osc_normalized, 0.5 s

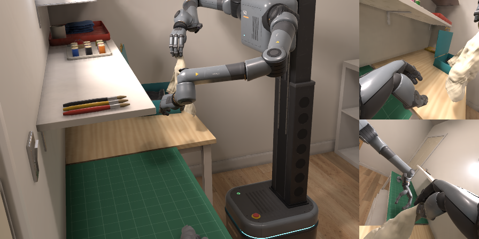R 492 21 1161, 19 36 -92, 44 80 40, 0, tips 14 46 120, 24 54 124, 6 57 124, -13 52 121. L 573 192 970, -39 -60 -70, -82 58 -3, 40, tips 17 -18 124, 26 -75 125, 6 -75 125, -15 -75 121. Base. Camera 957 1779 1581, -23 -90 -38, -96 27 -6

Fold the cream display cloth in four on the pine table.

[-0.054, 0.031, 0.012, -0.053, 0.008, 0.273, 1.00, -0.002, 0.006, -0.001, 0.000, 0.000, 0.000, 0.000, 0.000, 0.000, 0.000, -0.006, 0.000, 0.004, -0.001, 0.006, 0.010, 0.006, -0.078, 0.15, 0.000, 0.000, 0.000, 0.000, 0.000, 0.000, 0.000, 0.000, 0.000, 0.000, 0.000, 0.000, 0.000, 0.000, 0.000]
